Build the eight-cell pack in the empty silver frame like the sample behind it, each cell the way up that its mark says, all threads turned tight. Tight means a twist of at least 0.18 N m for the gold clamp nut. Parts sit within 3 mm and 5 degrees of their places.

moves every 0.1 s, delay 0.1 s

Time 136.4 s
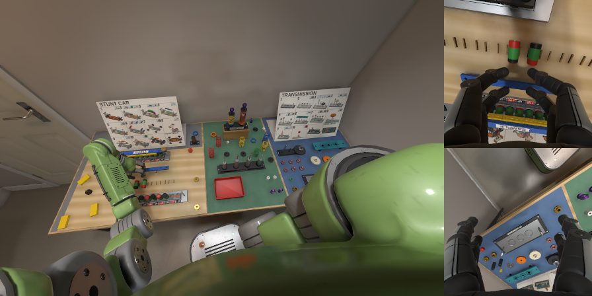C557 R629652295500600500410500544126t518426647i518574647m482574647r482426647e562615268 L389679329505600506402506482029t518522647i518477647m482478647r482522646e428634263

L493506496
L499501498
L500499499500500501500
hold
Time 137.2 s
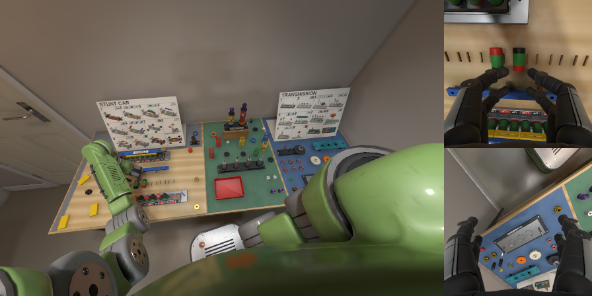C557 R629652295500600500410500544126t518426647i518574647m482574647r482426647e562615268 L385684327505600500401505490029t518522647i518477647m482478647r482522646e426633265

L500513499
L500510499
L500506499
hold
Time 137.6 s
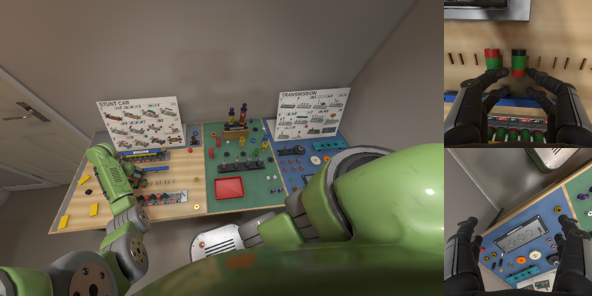C557 R629652295500600500410500544126t518426647i518574647m482574647r482426647e562615268 L385689328505600500401505489029t518522647i518477647m482478647r482522646e426634265

hold
Lt500497500i500503500m500503500r500497500
Lt500495500i500505500m500505500r500495500
Lt500495500i500505500m500505500
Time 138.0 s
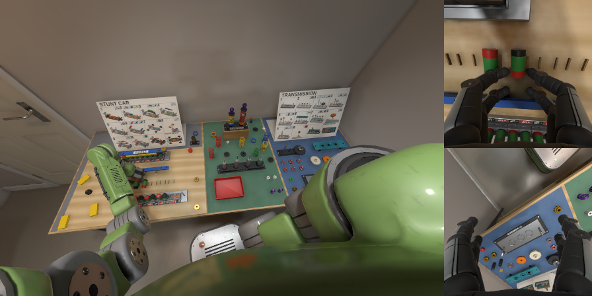C557 R629652295500600500410500544126t518426647i518574647m482574647r482426647e562615268 L385690327505600500401505489026t518521647i518479647m482479647r482521646e426634265

Lt500495500i500505500m500505500r500495500
Lt500499500i500501500m500505500r500495500
Li500502499m500501499r500499499
L500500499t500499499
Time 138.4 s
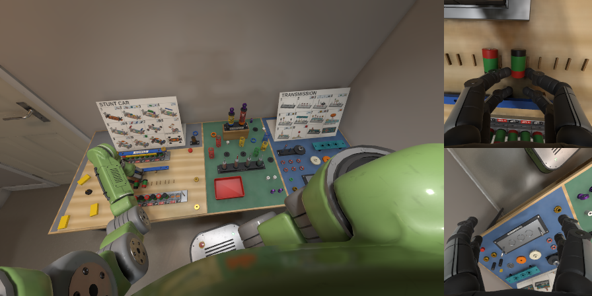C557 R629652295500600500410500544126t518426647i518574647m482574647r482426647e562615268 L385690327505600500401505489020t518518647i518481647m482485647r482516647e426634264

Lr500502500
hold
hold
L500499499
L500495498
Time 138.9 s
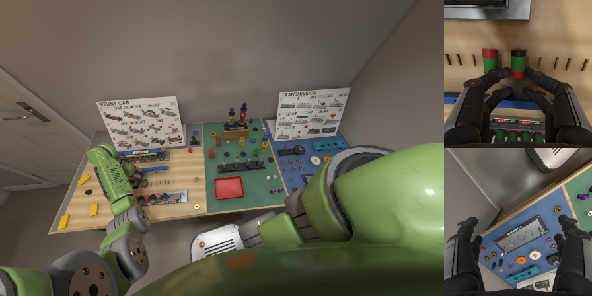C557 R629652295500600500410500544126t518426647i518574647m482574647r482426647e562615268 L385690327505600500401505489020t518518646i518482647m482484646r482517646e426634264

L500490497
L501488495
L501488493
L501491492
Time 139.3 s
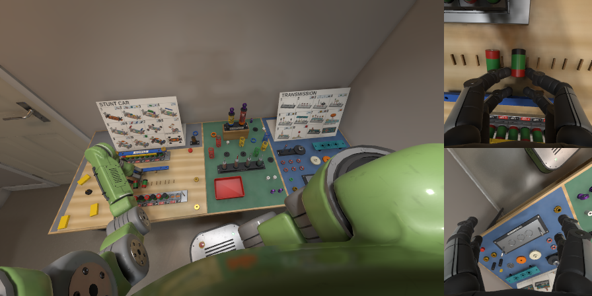C557 R629652295500600500410500544126t518426647i518574647m482574647r482426647e562615268 L385687326505600501401505489020t518518646i518482647m482484646r482517646e426634264

L500493492
L500495495
L500498498
Lt500499501i500501501m500500501r500498501
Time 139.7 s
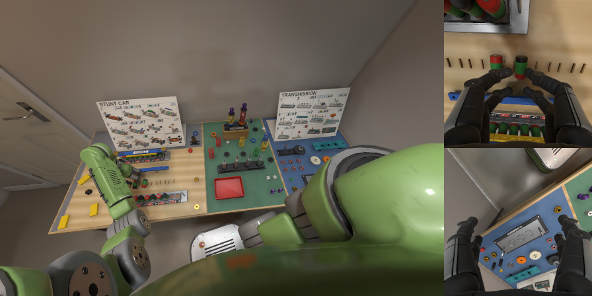C557 R629652295500600500410500544126t518426647i518574647m482574647r482426647e562615268 L385683324505600501401505489018t518517646i518483646m482484646r482517646e427635262

Lt501500500i500501500r500499500
Lt500499500m500501500
Lt500498500i500502500m500503500r500498500
Lt500499500i500501500m500501500r500498500
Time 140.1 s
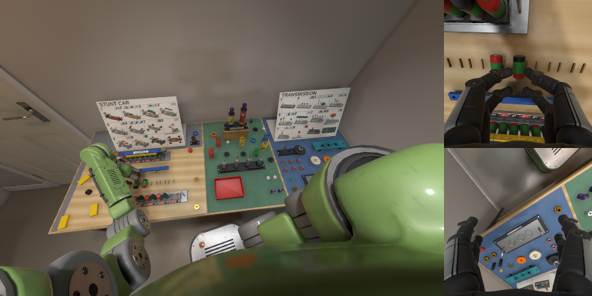C557 R629652295500600500410500544126t518426647i518574647m482574647r482426647e562615268 L385683324505600500401505489015t519516646i518484646m482484646r482516646e427634262

Lt500501500i500499500r500499500
Lt500504500i500496500m500496500r500503500
Lt500506500i500494500m500493500r500507500
Lt500506500i500494500m500493500r500507500
L500499499
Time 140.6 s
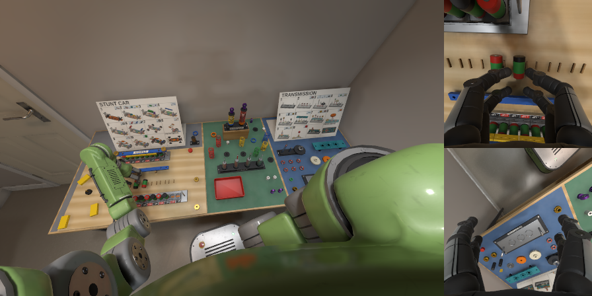C557 R629652295500600500410500544126t518426647i518574647m482574647r482426647e562615268 L385683324505600500401505489023t519520647i518481646m482481646r482519647e427634262

Lr500503500
hold
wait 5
L500499501
L500498505
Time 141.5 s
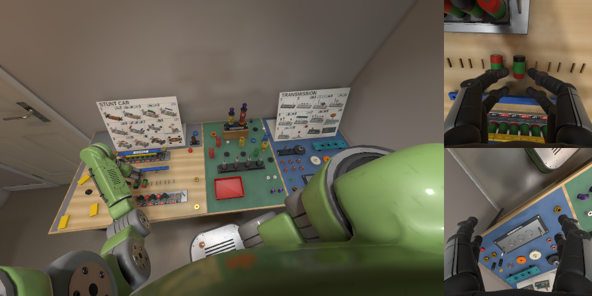C557 R629652295500600500410500544126t518426647i518574647m482574647r482426647e562615268 L385683324505600500401505489028t519523646i518478646m482477647r482523647e427634262

L499498507
L499499507
L499499505
hold
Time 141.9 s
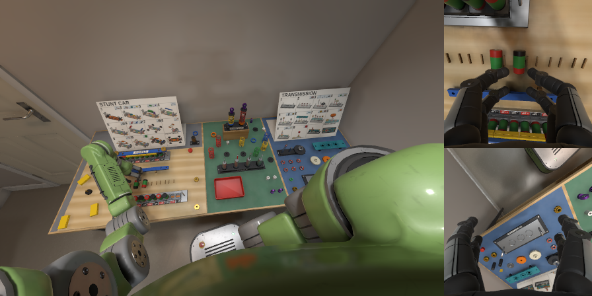C557 R629652295500600500410500544126t518426647i518574647m482574647r482426647e562615268 L385683327505600500401505489028t519523646i518478646m482477647r482523647e426633265

hold
hold
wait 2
L501499499
hold
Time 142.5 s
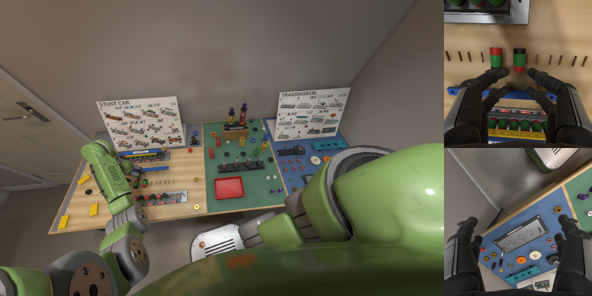C557 R629652295500600500410500544126t518426647i518574647m482574647r482426647e562615268 L385683327505600500401505489028t519523646i518478646m482477647r482523647e426633265

hold
L500503500
L500508500500499500500
L499513499
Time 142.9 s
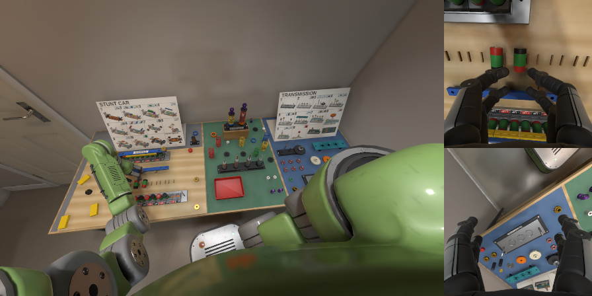C557 R629652295500600500410500544126t518426647i518574647m482574647r482426647e562615268 L385684327505600500401505489028t519523646i518478646m482477647r482523647e426633265

L499514499
L500511499
L500507499
hold
